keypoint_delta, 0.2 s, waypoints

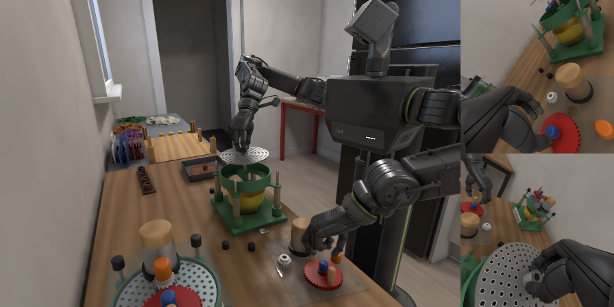R 32 253 746, -1 100 0, -52 0 -86, 13, tips 13 26 104, 20 51 105, 5 53 105, -9 36 47, -18 35 43. L 184 391 447, 0 100 0, 96 0 -29, 30, tips 12 -18 104, 20 -61 105, 5 -61 105, -8 -34 55, -18 -33 50. Base. Camera 480, -2 34 94, 100 5 0

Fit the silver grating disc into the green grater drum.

R500506500494499488508499511t502519493i498491497m500490496r500500500l500500500 L500500500504500498496500501t500501500i500500500m500500500r500500499l500500500 B500500500
